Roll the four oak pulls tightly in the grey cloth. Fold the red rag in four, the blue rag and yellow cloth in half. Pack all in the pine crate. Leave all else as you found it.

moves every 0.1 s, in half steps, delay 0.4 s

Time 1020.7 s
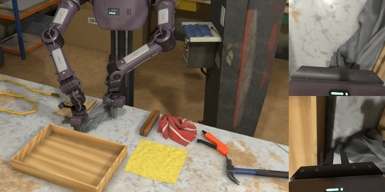C532 R430777602500600501516499599017e394674658 L469777642500600499406500533002e530667652

hold
R500502502
R500502502500500502497
hold
hold
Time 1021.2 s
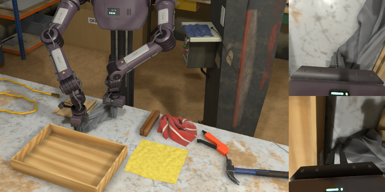C532 R430777603500600500516500599014e394674659 L469777642500600499406500533002e530667652

hold
R500502504498500500497
hold
R500502502500500500497
hold
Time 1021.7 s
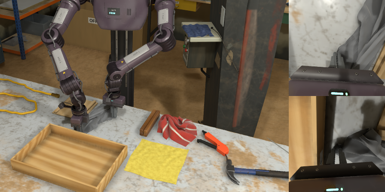C532 R430777602499600500516500599011e394674658 L469777642500600499406500533002e530667652

hold
hold
hold
hold
hold
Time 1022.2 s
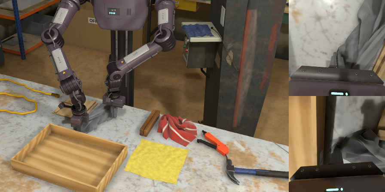C532 R430777602500600500516500599000e394674658 L469777642500600499406500533002e530667652

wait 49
R500492504
R500482504500500500530
R500474502
R502470502
R500470502
R502472502e493486493
R502482502e497488494
hold
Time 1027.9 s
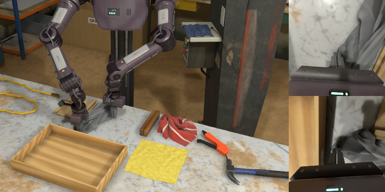C532 R430773603500600500516500599018e391673659 L469777642500600500406500533002e531667652

hold
hold
hold
R504502502500516500494
R506506501500530500500
R506508501500534500500
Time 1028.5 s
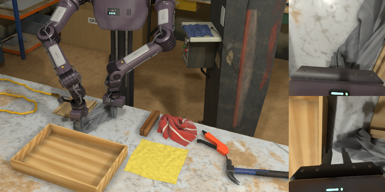C532 R430769603500600500516500599030e390671658 L469777642500600500406500533002e531667652

R506506501500534500500
R508506501500534500500
R508506501498534500500
R506508501498534502500
R506508501500536500500
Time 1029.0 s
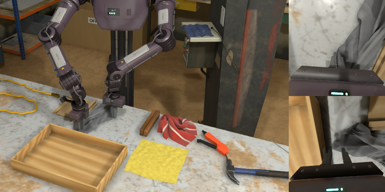C532 R431771602500600500540500592024e391673659 L469777642500600499406500533002e531667652

R508506501500536500500
R508506501500532500500
R504514502500518500500
R502520502
R502516504
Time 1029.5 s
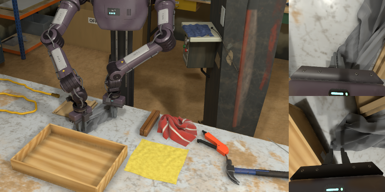C532 R432773602500600500568500573024e394676660 L469777642500600499406500533002e531667652

R502510502
hold
hold
hold
hold
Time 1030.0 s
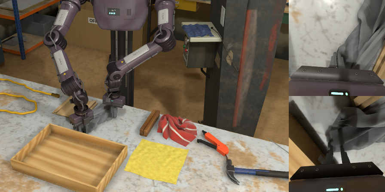C532 R433777602500600500574500568024e397677660 L469777642500600499406500533002e531667652

R500502504500500500496
hold
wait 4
R500502504500500500496
hold
hold
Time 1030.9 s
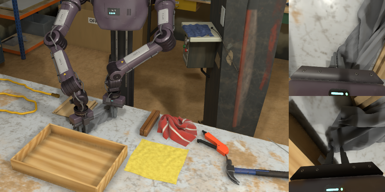C532 R433777602500600500574500568020e397678660 L469777642500600499406500533002e531667652

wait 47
R500502504500500500496
hold
hold
hold
hold
hold
hold
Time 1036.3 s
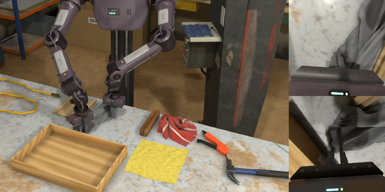C532 R433777602500600500574500568016e397678660 L469777642500600499406500533002e531667652

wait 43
R500502504500500500497
hold
hold
hold
R500502502500500502497
hold
R500502504500500500497
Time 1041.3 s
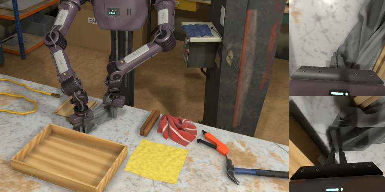C532 R433777602500600500574500568012e396678660 L469777642500600499406500533002e531667652

hold
hold
R500502504502500500506
hold
hold
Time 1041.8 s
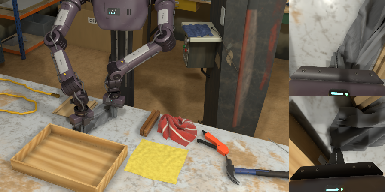C532 R433777602500600500574501567002e397678660 L469777642500600499406500533002e531667652

hold
hold
hold
hold
R500498504 L502498502
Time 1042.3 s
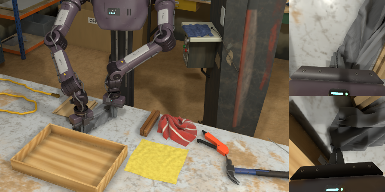C532 R433777602500600500574500567002e397677660 L469777642500600499406500533002e531667652

R500484504e506480495 L502484502e498482500
R500464504e506462495 L502466502e498464500
R502450502e504454498 L502452502e500454500
R501448506e504456498 L502450504e500456498
R500452504e504456498 L502452504e500458500
R502462502e512460497 L502464502e496462502
R502480502e516470496 L500482502e492474503
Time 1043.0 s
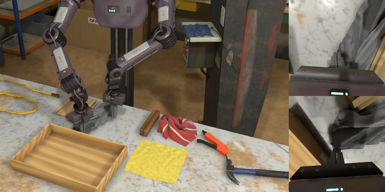C532 R433771602500600500574500567002e396671660 L469771642500600500406500534002e531661652

hold
hold
L502498502
hold
hold
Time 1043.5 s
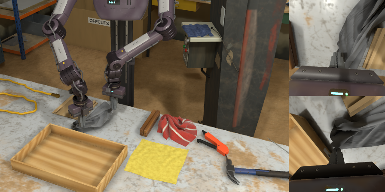C532 R433763602500600501574500567002e397663660 L469763643500600500406500533002e530653652

hold
R503472510498498500500 L510472503
R504446518498496500500 L518446502
R503436522500496500500 L523438503
R503438522500496500500 L523440505
R504438520500496500500 L523440503
R504438520500496500500e481474492 L522438501
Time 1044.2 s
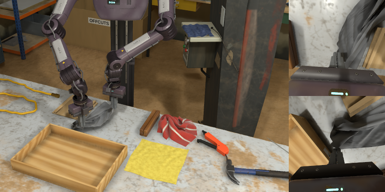C532 R433761602500600500573500568002e395663660 L470761643500600499406500534002e532651651

R502438520502496500500e480462486 L522438501
R502438520502496500500e480456482 L521440504
R504438520500496500500e480452482 L523440505
R505438522500496500500e480450484 L523440505e523456493
R506440532e480450486 L523440509e519444494
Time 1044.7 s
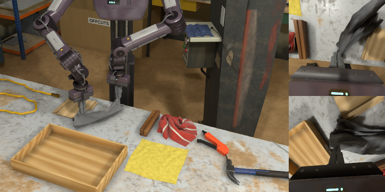C532 R434743608500600499570501571002e384656661 L476743643500600499406500533002e543641648

R507442541500498500500e481452490 L526442513e524448497
R509442543500496500500e483448492 L526442515502500500500e524444497
R511442543e487444489 L526444517e522442501
R511442543502498500500e489442491 L526444515e521436506
R509442545502496500500e491444493 L526444515e519442506
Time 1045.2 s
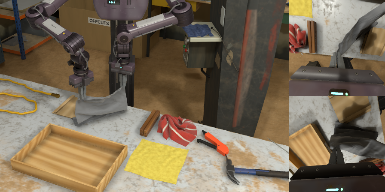C532 R434728613500600499568500573002e378645658 L481728644500600499406500533002e549631647

R509442543e493446495 L526442515e525446511
R509444545500498502500e496446496 L526442517e524442515
R509442545500498502500e496444498 L526442517e520440518
R509444545500496500500e498444500 L528446517e519438522
R514458551e502448500 L527460523e523454522
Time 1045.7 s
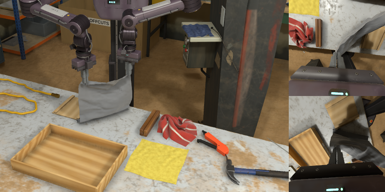C532 R436712625500600499566500575002e373630657 L488712647500600500406500534002e556615648

R519472560502498500500e508452497 L527472527
R521478564502498500500e510450497 L528478529
R521480564500496500500e516450496 L528480529
R521480564e520448496 L528480529
R522478566500498500500e524446495 L528480529
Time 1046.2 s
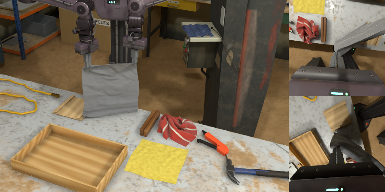C532 R439697639500600499565501576002e371612657 L496698653500600500406500534002e564599655

R520478566502498500500e528442499 L528480531
R517482560502498500500e528446501 L528480529
R510488537e516470500 L516488518
R504496514500498500500e506490499
hold
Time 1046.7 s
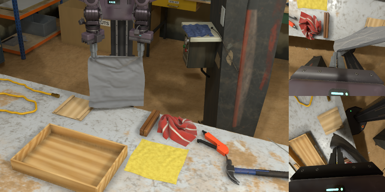C532 R445692654500600499563501578002e376600657 L502693659500600500406500534002e571596659

L498500500
hold
hold
hold
hold
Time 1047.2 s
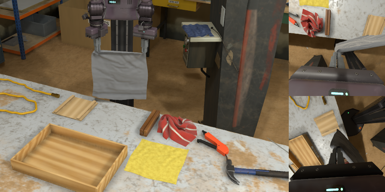C532 R447690662500600499562501579002e380592657 L506690663500600500406500534002e575595663

B500501498
B499507490
B497517475
R502498504 B494528458
B493537445
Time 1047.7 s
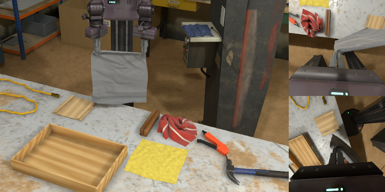C532 R447690662500600499562500579002e380593657 L506690663500600500406500534002e575595663

B492543437
B492546434
B493545434
B494541439
B495534448
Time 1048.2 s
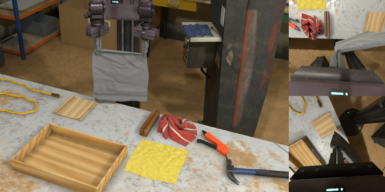C532 R450690669500600499572500569002e384592676 L508690662500600500412500547002e578595650

B496525461
B497515477
hold
hold
hold
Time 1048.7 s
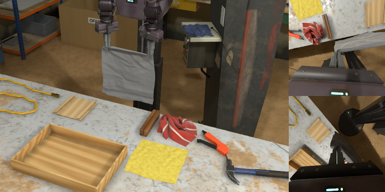C532 R459690678500600499585501552002e393593696 L514690658499600500423499564002e578595634

hold
hold
hold
hold
hold
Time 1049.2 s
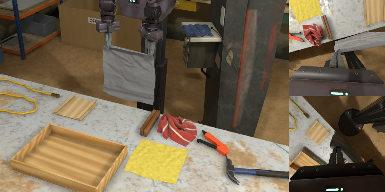C532 R459690680500600499587500549002e395593701 L514690658500600500426500567002e577595631

hold
hold
hold
hold
hold
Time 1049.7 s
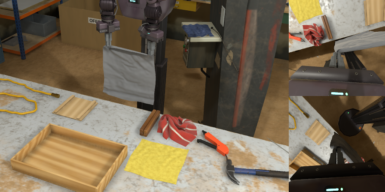C532 R460690679500600499587500549002e395593700 L514690658500600500426500567002e578595631

hold
hold
hold
hold
hold
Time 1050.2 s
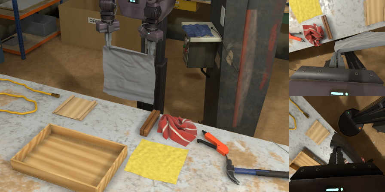C532 R459690680500600499587500549002e395593701 L514690658500600500426500567002e578595631

hold
hold
hold
hold
hold
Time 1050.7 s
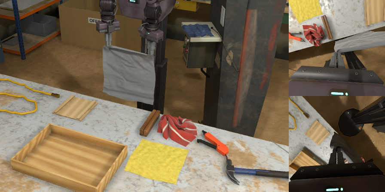C532 R459690680500600499587500549002e395593701 L514690658500600500426500567002e578595631

hold
hold
hold
hold
R502502504 L502502504
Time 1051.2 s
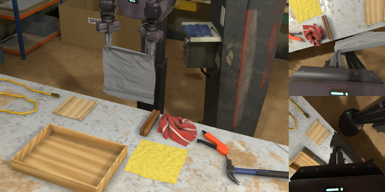C532 R459690680500600499587500549002e395593701 L514690658500600500426500567002e578595631

R508516515500502500500 L505516511500504500500
R511532529500506500500 L508532521500508500500
R514540533500508500500 L511538525500508498500
R514536531500506500500 L511536523500506498500
R508522519 L508522513500504500500
R503506508500502500500
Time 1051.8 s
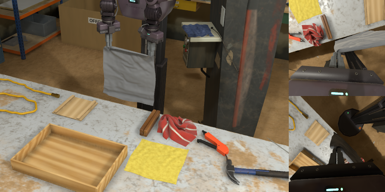C532 R461694682500600500588500547002e396595698 L515694660500600500428500569002e576598630

hold
R500498504 L502498504
hold
R500502502 L500502502
R500512502e500508502 L500512502e498508500
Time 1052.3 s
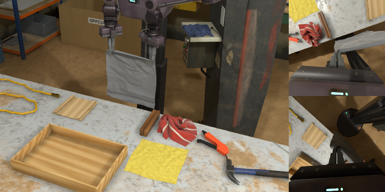C532 R463699686500600500590500544002e397599695 L516699663500600500430500572002e574601629

R500524502e500522502 L500524502e498522500
R500532502e498534502 L500532502e500534500
R500542502e498542500 L502542502e500542498
R500552502e500550498 L502552502e498550496
R500550502e500548498 L500550502e498550498
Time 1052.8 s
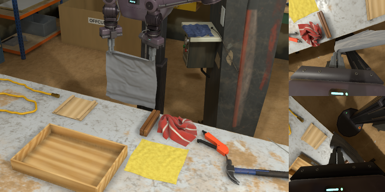C532 R463702686500600500590500544002e397601695 L516702663500600500430500572002e574603629

R500542504e498544502 L500542502e500544500
R500540504e498544502 L500540502e500542500
R500542504e498544502 L502542502e500544500
R500542502e498544502 L502542502e500544500
R500540502e498542502 L500540502e500542500
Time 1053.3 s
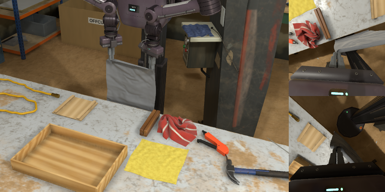C532 R463715686500600500590500544002e397613694 L516715663500600501430500572002e574616628

R500540502e498542502 L500540502e500542500
R500542502e498544500 L500542502e500544500
R500542502e498542500 L502540502e500542500
R500538502e498538502 L502536502e500540500
R500536504e498538502 L502536502e500540500
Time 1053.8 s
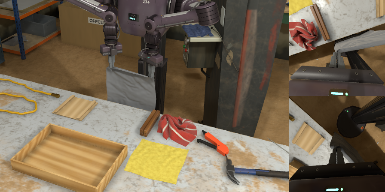C532 R463727686500600500590500544002e397625694 L516727663500600500430500572002e574627628

R500534504e498536502 L500536502e500538500
R500536502e498538502 L500536502e500538500
R500536502e498538502 L500534502e500538502
R500528502e499532506 L502528502e504534504
R500516502e499520506 L502516502e502520502
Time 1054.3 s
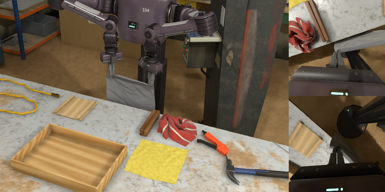C532 R462737686500600500590500544002e397634694 L517737663500600500430500572002e574636628

hold
hold
hold
hold
hold
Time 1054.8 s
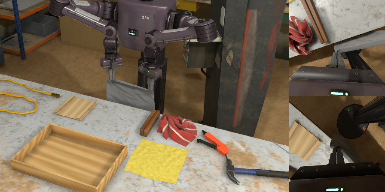C532 R462744686500600500590500544002e397643695 L516744663500600500430500572002e574645629

hold
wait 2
R489516477500506500500 L492516479500504500500
R480530452500514500500 L483532454498506500500
R475536440502516500500 L477538442498506500500
R475536440500516500500 L477536442500508500500
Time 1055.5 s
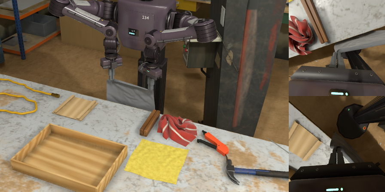C532 R462744686500600500590500544002e397643695 L517744663500600500430500572002e574645629

R477536444498516500500e503518492 L480534446500508500500
R479534444498516500500 L482534448498508500500
R479534444500516500500 L480534448498508500500
R477536444500516502500 L478536446498506500500
R475536442500516500500 L477536444498506502500
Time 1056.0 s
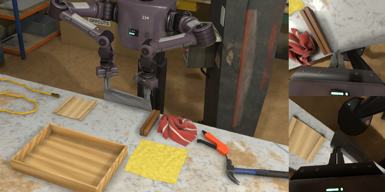C532 R456754671500600500595500531002e396649694 L511754648501600501435500576002e573650627

R477532442498516500500 L480534446500508502500e479512496
R479522444498514500500e516512480 L480524448500508500500e473506497
R480514448500512500500e514504482 L480512448498506500500e473504497
R480510448498510500500e514506484 L478508448498506500500
R478510450498510500500 L480510448500506500500
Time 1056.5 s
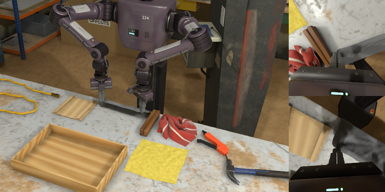C532 R450763656500600501598499517002e397654691 L506763634500600500440500580002e569655626

R478508448500510500500 L478510448500506500500
R480510448500510500500 L478510448500506500500
R480510448500510500500 L480510450500508500500
R480508448498510500500 L480510450498508502500
R480510450498508500500e529512476 L480508448498506502500
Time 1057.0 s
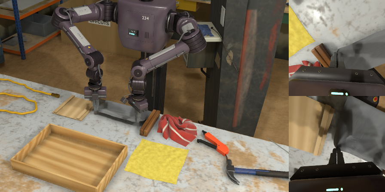C532 R445767641500600500600500507002e401657687 L500767619500600500445500583002e562656625

R480510448500508502500 L480508448500506500500
R480508446500510500500 L478510448500506500500
R478510448498510500500 L478510448498506500500
R478510450498510500500 L478508448498506500500
R481508454500510500500 L481508454498506500500e454532505
